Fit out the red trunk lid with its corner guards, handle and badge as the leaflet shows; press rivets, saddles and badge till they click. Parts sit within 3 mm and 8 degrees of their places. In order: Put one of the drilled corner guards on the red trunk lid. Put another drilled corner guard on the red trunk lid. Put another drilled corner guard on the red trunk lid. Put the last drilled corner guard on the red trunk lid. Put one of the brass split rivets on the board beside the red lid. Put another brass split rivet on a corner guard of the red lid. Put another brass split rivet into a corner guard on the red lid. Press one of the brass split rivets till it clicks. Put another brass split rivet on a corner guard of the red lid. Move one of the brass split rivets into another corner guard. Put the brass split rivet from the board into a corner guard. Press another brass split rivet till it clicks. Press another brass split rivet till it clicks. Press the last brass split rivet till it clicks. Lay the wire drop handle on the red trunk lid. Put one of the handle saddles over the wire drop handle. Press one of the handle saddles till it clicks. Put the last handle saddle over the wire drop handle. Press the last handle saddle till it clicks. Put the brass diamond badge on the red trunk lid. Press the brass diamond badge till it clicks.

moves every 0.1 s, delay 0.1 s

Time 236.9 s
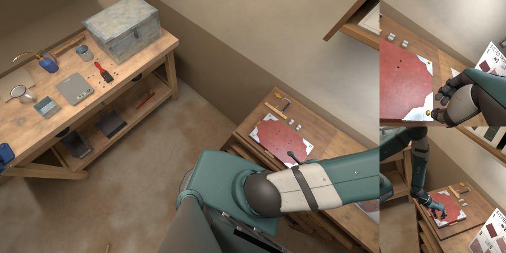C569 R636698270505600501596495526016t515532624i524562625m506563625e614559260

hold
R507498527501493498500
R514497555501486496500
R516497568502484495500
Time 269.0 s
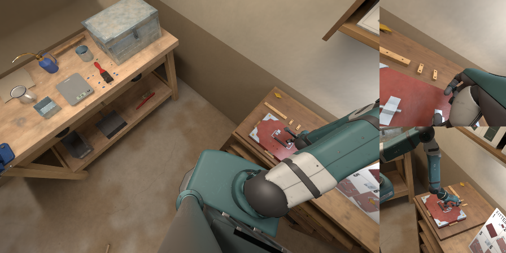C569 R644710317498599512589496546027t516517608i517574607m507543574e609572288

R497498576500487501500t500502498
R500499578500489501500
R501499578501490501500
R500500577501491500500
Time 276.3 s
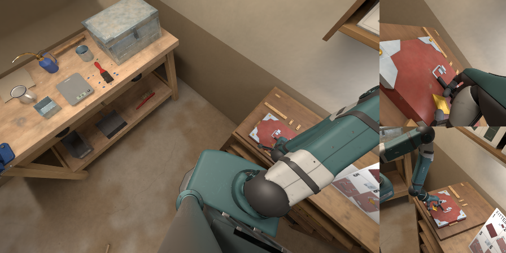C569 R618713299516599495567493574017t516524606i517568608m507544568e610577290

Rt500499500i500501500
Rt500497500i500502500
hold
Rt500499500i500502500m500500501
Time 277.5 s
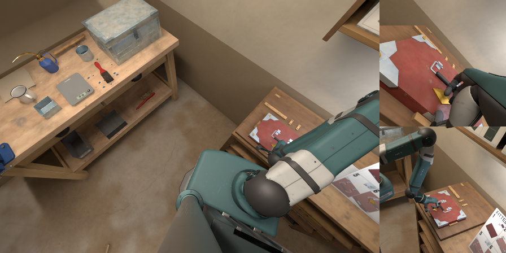C569 R616714295513599501575489565020t516523606i517571604m507544574e613581290

R499511499499500501500t501500501i499500505
hold
Ri499500506
R499510499
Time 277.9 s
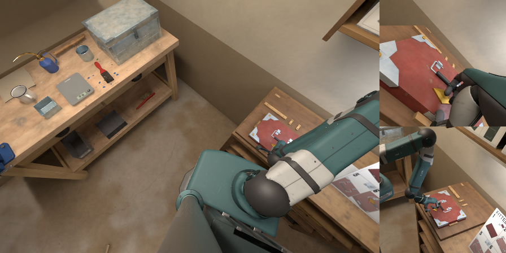C569 R616714296513599502575489565019t516523605i517571605m507544574e613582290

R500508499t501492503i498509506
R502494501t499488504i497512507
R505477502498500502500t499487504i497514508
R513459498496503506500t499495501i498509503
R517446489494508512500t500501499i500499498
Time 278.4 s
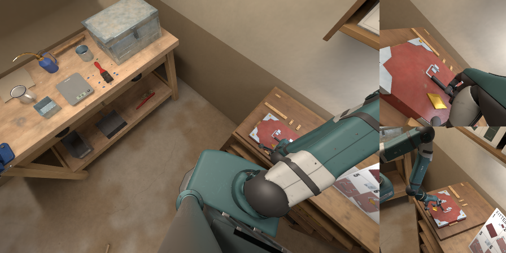C569 R617708295511599500576492564037t515512609i515583613m507544574e611575288

R518444475491513519500i501496497
R518446463488518526500i501496497
R518447456488521529500
R517450456489520528500
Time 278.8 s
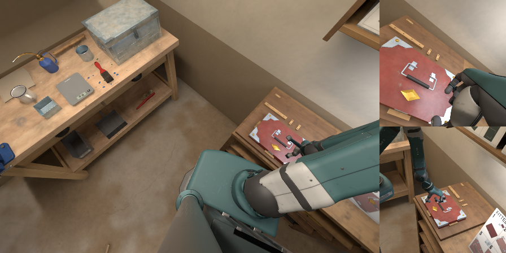C569 R624682282474596487586529542033t516514608i515580609m507544574e591539263

R511467470493513519500
R505487487
hold
hold
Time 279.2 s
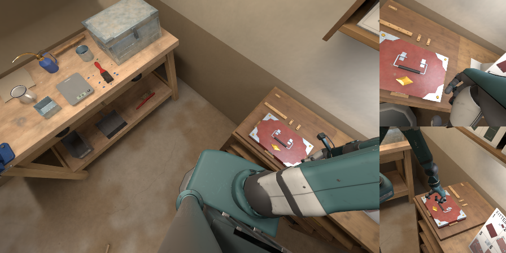C569 R626674274457589485584545530033t515514608i516579609m507544574e586536256

R501500498
hold
R501500499
R501500499
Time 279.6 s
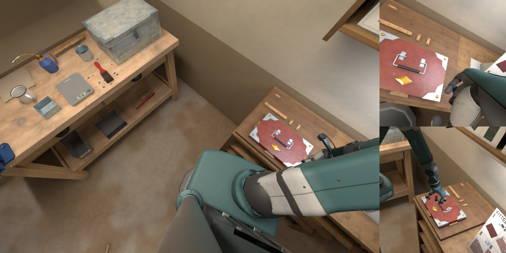C569 R626674274457589485584545530033t515514608i516579609m507544574e586536256

hold
hold
hold
hold
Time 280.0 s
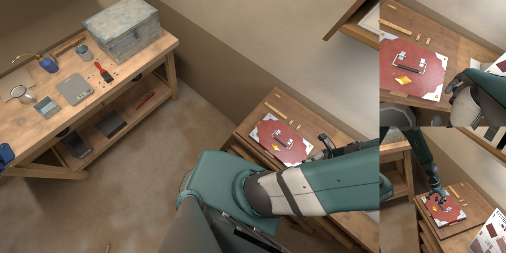C569 R626674274457589485584545530033t515514608i516579609m507544574e587536256

hold
hold
hold
hold
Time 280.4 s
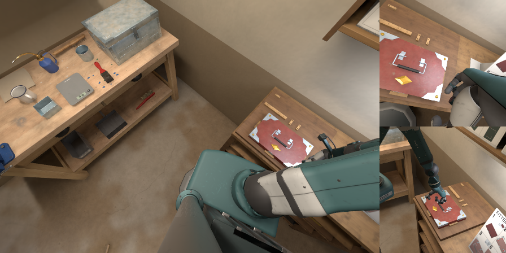C569 R626674274457589485584545530033t515514608i516579609m507544574e587536256

done
